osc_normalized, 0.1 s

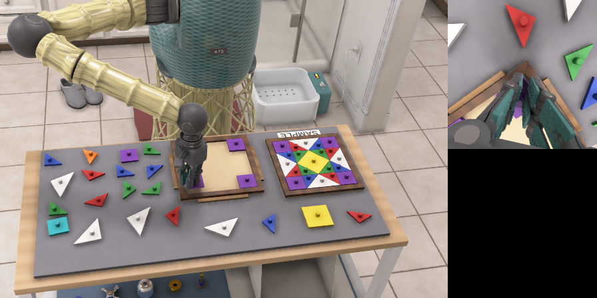R 665 -162 918, 1 -1 -100, -79 -62 0, 12. Base. Camera 1800 -342 2124, -71 17 -68, 18 98 6

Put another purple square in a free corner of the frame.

[-0.008, 0.003, -0.002, 0.000, 0.000, 0.000, 0.99, 0.000, 0.000, 0.000]
